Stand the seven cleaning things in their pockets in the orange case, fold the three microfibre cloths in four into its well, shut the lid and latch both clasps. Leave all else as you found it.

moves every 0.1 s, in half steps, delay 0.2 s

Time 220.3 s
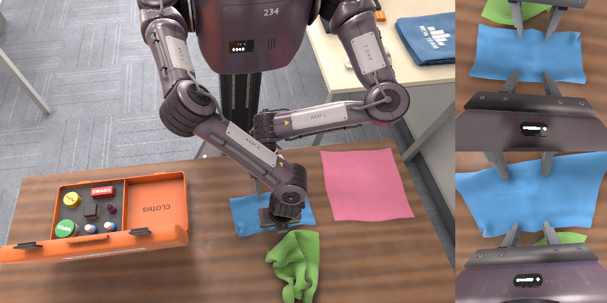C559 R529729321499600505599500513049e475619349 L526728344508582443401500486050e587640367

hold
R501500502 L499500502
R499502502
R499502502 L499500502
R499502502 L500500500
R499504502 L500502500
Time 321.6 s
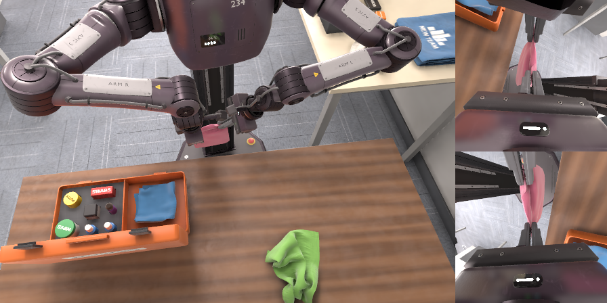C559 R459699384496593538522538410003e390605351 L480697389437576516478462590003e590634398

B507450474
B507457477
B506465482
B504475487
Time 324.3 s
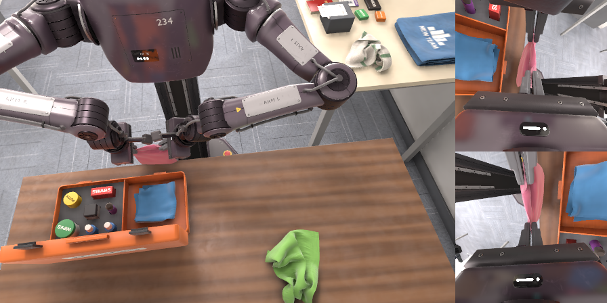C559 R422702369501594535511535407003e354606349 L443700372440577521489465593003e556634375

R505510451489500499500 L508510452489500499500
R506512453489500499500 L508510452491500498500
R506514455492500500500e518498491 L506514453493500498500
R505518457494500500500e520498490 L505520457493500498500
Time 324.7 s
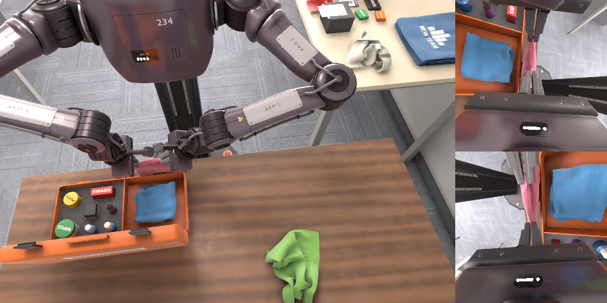C559 R423705358502596528511528405003e356607348 L445703361440578516489472595003e555634374

R504526462 L506528463
R503534466 L506534467
R504536468498500501500 L504534470498500501500
R504534470496500501500 L504534470
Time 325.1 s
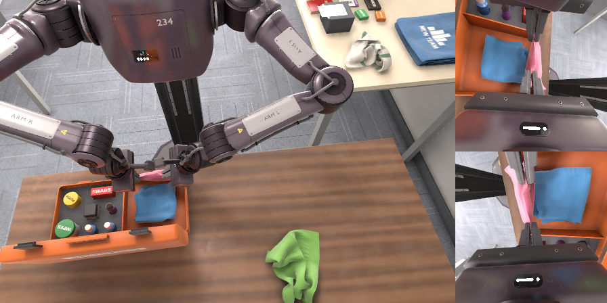C559 R425710349502597525511525404003e360608346 L446709351441579513489475596003e552635372

R503530472496500499500 L505532472496500499500
R503528474496500499500 L503530474494500500500
R503524474494500500500 L503524474493500498500
R503518472492500500500 L505518472493500498500
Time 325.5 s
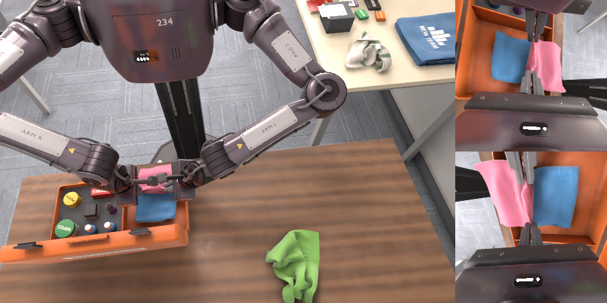C559 R425718341503597523511523403003e363612344 L447716344440579512489477597003e550638371

R502510470489500499500 L504510470491500498500
R503504472489500499500 L505504472489500499500
R503502472489500499500 L505502472489500499500
R505502472489500499500 L505502472491500498500
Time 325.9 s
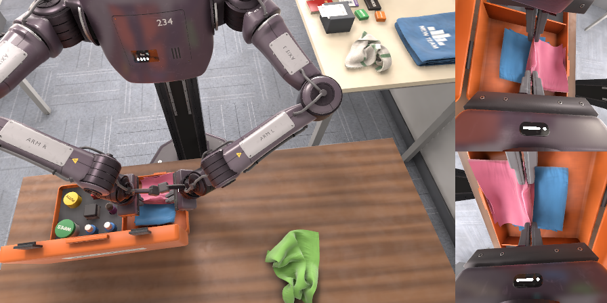C559 R426721335503598517512517402003e365613343 L448720337441581507488483598003e548638370

R503502474491500498500 L503500474491500498500
R502500479494500500500e509492495 L504500478492500500500
R501500487e509494495 L503500489
R501498498498500501500
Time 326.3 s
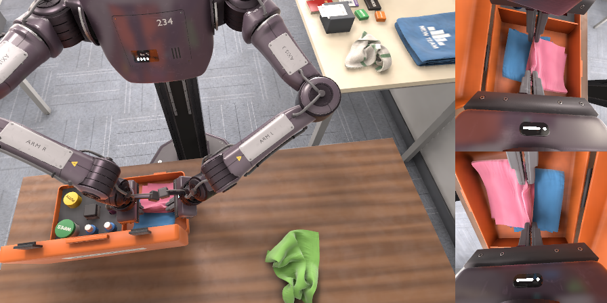C559 R427722328504599511512510401003e366612343 L448721331442581501488490599003e547638369

R501498502498500501500
L501498502499500498500
hold
hold
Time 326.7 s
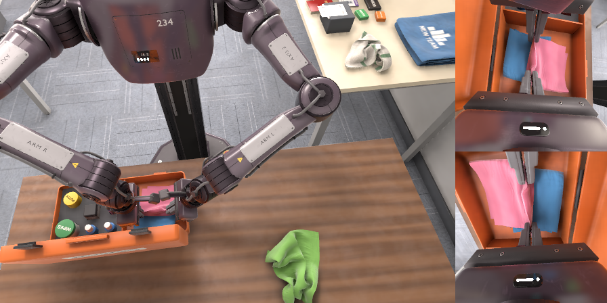C559 R427722327504600509512509401003e366612343 L449721330442581501488491599003e547638369

hold
hold
R499498502500500500523 L501498502498500501523
hold
L501500504500500500500
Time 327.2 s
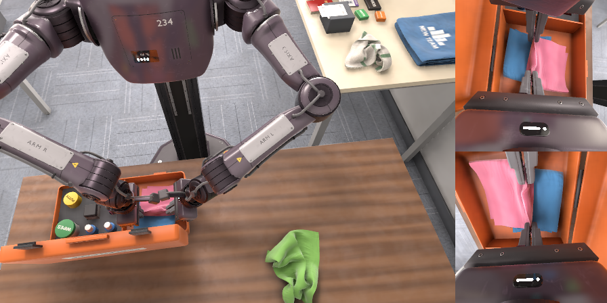C559 R427722327504599509512509401003e366612343 L449721330442582500488491599003e547638369

hold
hold
hold
hold
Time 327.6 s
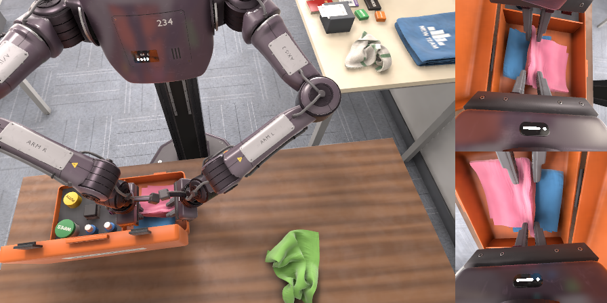C559 R427722327504599509512509401025e366612343 L449721330442581500488491599026e547638369

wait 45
R502488499493500498500 L499486498494500500500
R501474498487500497500 L499474496487500497500
R499464498483500498500 L501462498482500497500
R502456501483500498500 L506454500483500498500
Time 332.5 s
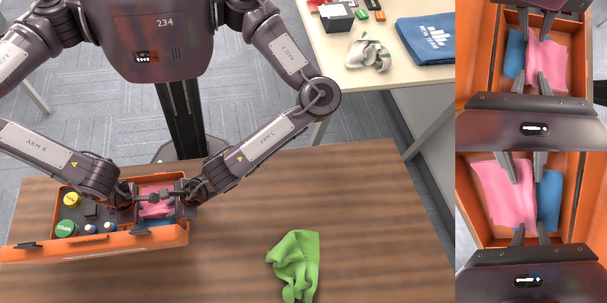C559 R427720327505600506512505401026e364611344 L449719329442582498488495599026e549636369

R508444508487500497500 L524444510489500499500
R515440517496502499500 L540440518496500499500e540462524
R528452519500508500500 L557452519499496496500
R542470517499512498500 L571470518502492493500
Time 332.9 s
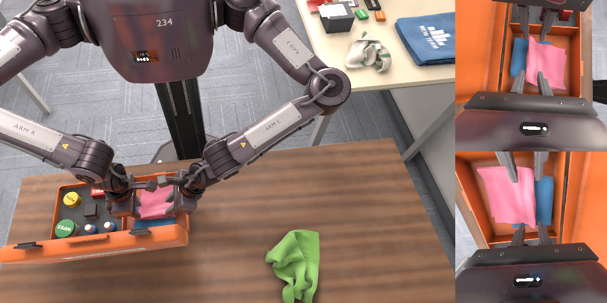C559 R428710327506600495512494401026e360605346 L452708330444582489488505599026e556630374

R554484516501516498500e539496483 L583486515506490490500
R558492515503520497503e549500480 L586494512507488488503
R560494513501522498500e547504481 L588498511506488486500
R558494515501522496500e550506484 L588498511506488486500
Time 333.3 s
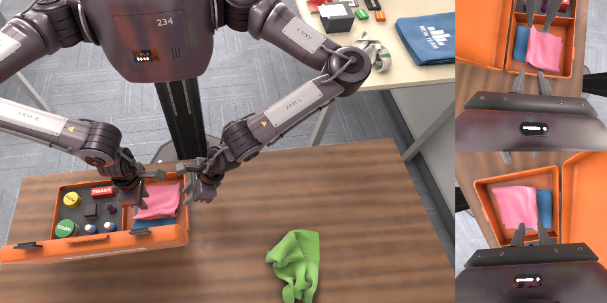C559 R438704331507600495501495400026e368604343 L469703333450585488482504598026e565624383

R558494515501522496500e550508486 L586496512506488486500
R558494515501520496500 L586496512506488486500
R558494513501520496500 L586496512507488488500
R558496513501522496500 L586496512507488488500
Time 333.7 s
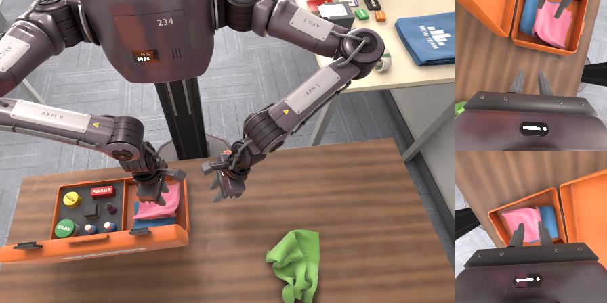C559 R452703334509599495484496401029e379605340 L489702336460591488473501596029e572621393

R558496513501522496500 L588496511505488486500
R558494515501520496503 L588496511505488486503
R556494516501520498500 L586496512506488486500
R556494514501520496500 L584494512506488486500
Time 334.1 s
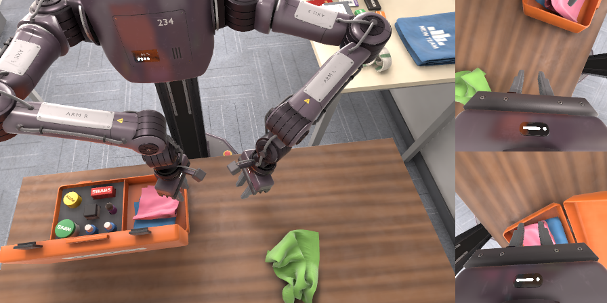C559 R465702336511599494468498405029e390608338 L509702338470595488464500593029e576618403

R547494512501518496500e542502501 L571494509505490488500
R536496509501514498500 L552496508504492491500
R518498505 L527498507
L507498502
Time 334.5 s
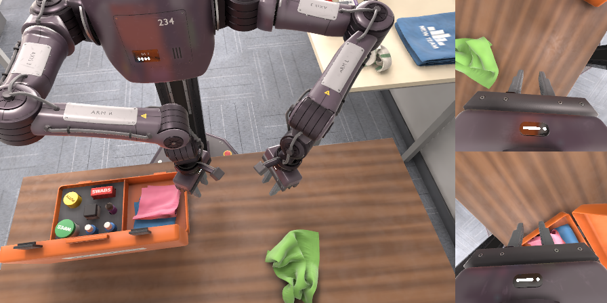C559 R477701339512599493454500411032e400609338 L526701340479597490456500590032e578617409

R496498501
hold
hold
hold
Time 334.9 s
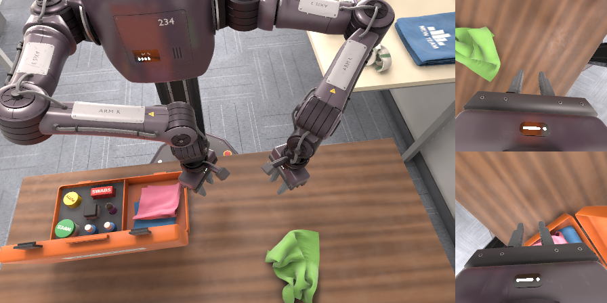C559 R478701339512599494453500412032e400609338 L529701340481598491455500589032e578617409

hold
hold
R494498502 L494498502
hold
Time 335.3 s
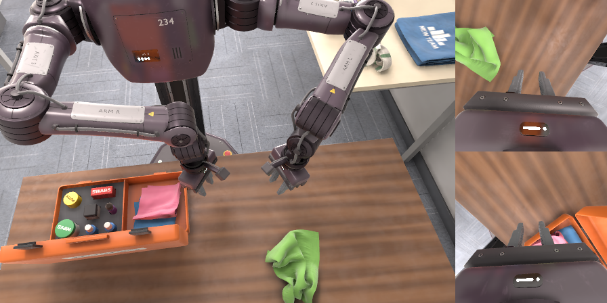C559 R479701339512599494453500412032e400609338 L529701340481598491455500589032e578617409

hold
hold
hold
B500505501
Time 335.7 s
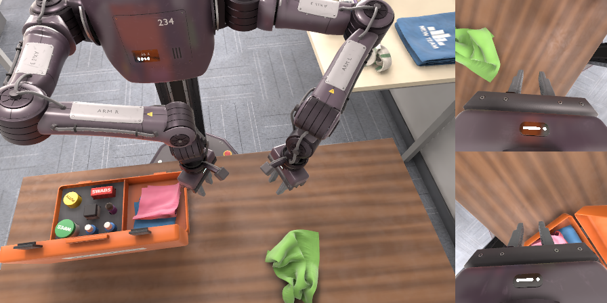C559 R478701339512599494453500412032e400609338 L528701340481598491455500589032e578617409

B501513504
B502523506
B502532509
L507502502500500500500 B502540511
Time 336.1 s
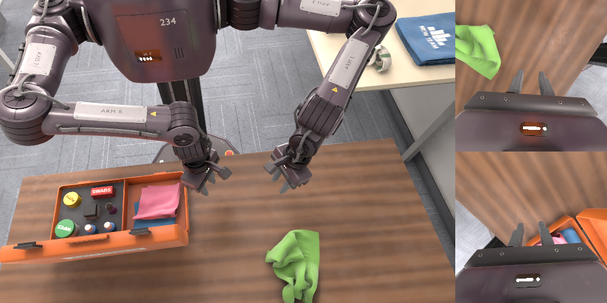C559 R483701340513599494454500411032e406609338 L534700341481598490454500589032e583617411

B502545513
B503550514
B503552514
B503553515
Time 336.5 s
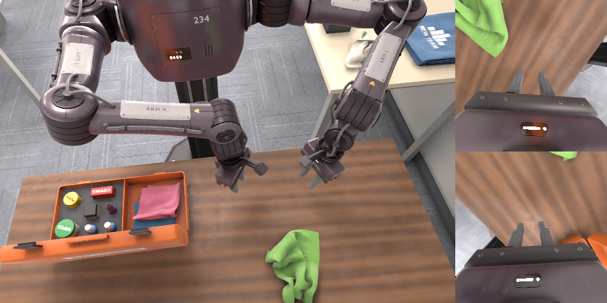C559 R508701343513599494457500410032e430609338 L558701346482598490451500587032e604617418

B503553515
B503551514
B503547513
B502542512
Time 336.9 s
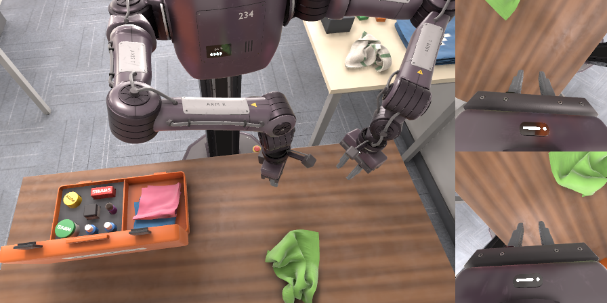C559 R536701348513599495462500408032e458609339 L586701353482598489447500585032e628617426

B502535510
B502527508
B501518505
B500509502
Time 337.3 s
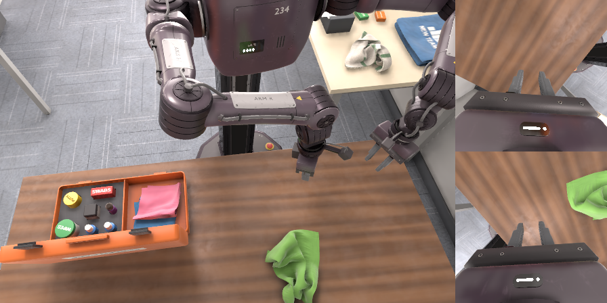C559 R555701352513599495465500406032e477609341 L605701359482598488444500583032e645617433

hold
hold
hold
hold
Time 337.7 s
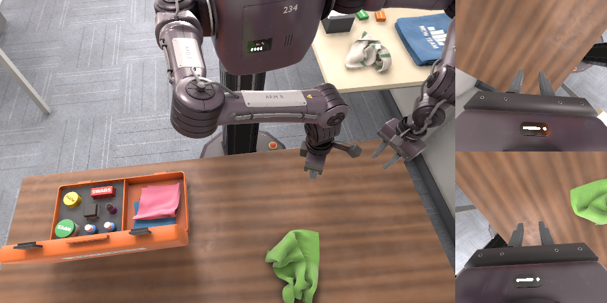C559 R557701352513599495465500406032e479609341 L607701360483598488444500583032e647617434

R503500503
hold
hold
hold
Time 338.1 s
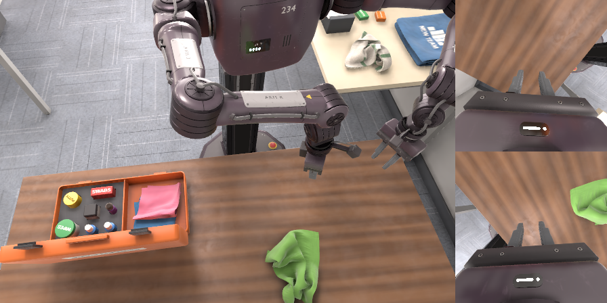C559 R558701352513599495465500406032e480609341 L608701360483598488444500583032e647617434

hold
R498500499
R498506486500506500500
R496516472501512502500
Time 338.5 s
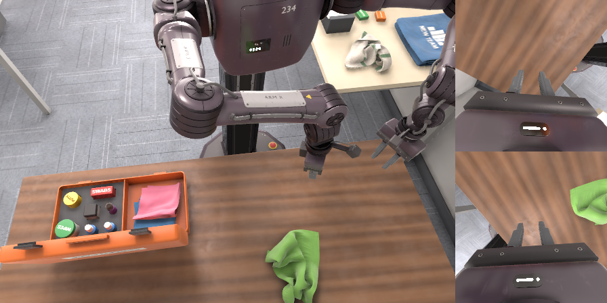C559 R557701352513599495465500406032e480609341 L607701360483598488444500583032e647617434

R496526449502520501500
R495534431502528501500
R493538423501532504500
R495538422501530504500
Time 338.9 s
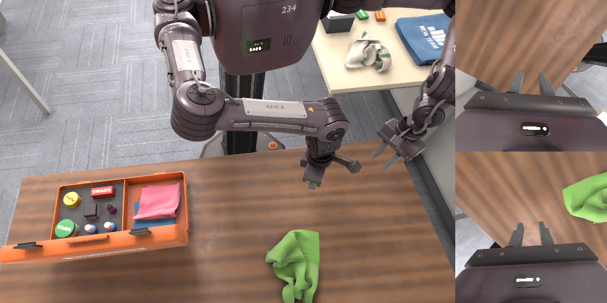C559 R557707341511599495451501413032e480613341 L607701360483598488444500583032e647617434

R496538424502530501500e522522506
R496536424502530501500
R495536429501528502500
R494536440501524502500
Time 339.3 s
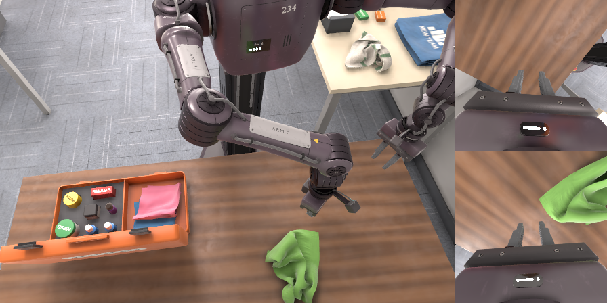C559 R557716323507600495432501427032e485619342 L607701360483598488444500583032e647617434

R495534458501516502500
R496532478
R497530488498502501500
R495530491
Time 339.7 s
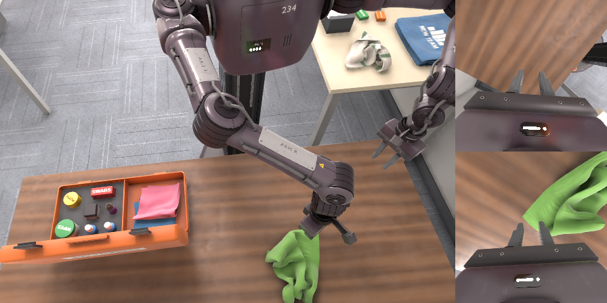C559 R556724313505600495423501436032e491625345 L607701360483598488444500583032e647617434

R496524495
R497514497
R498506499
hold
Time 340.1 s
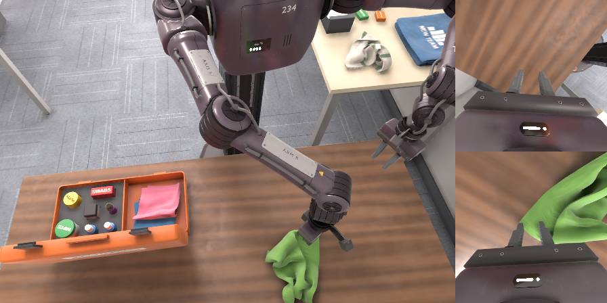C559 R556729311504600495423500436032e493628347 L607701360483598488444500583032e647617434

hold
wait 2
R497502503
R497504503
R497504503
